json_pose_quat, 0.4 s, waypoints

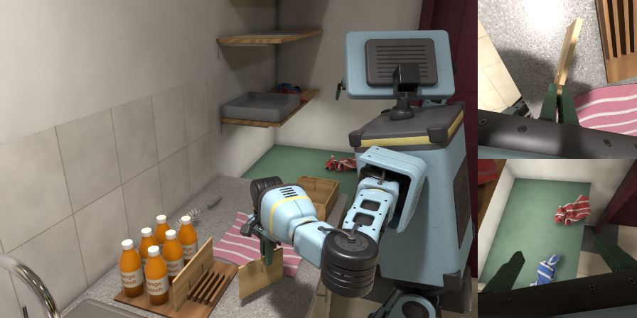R 407 -550 1285, 35 -50 -79, -82 -58 0, 110. L 245 433 1031, 0 0 -100, 95 -31 0, 5. Base. Camera -213 1161 1659, 56 -75 -36, -81 -59 -2
{"right": {"position": [0.407, -0.550, 1.285], "rotation": [0.149, 0.841, -0.434, 0.287], "gripper": 0.110}, "left": {"position": [0.245, 0.433, 1.031], "rotation": [0.003, 0.810, 0.586, -0.001], "gripper": 0.005}, "base": [0.000, 0.000, 0.000]}

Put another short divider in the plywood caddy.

{"right": {"position": [0.407, -0.550, 1.284], "rotation": [0.148, 0.841, -0.433, 0.288]}, "left": {"position": [0.275, 0.292, 1.105], "rotation": [0.000, 0.886, 0.463, -0.002], "gripper": 0.000}}
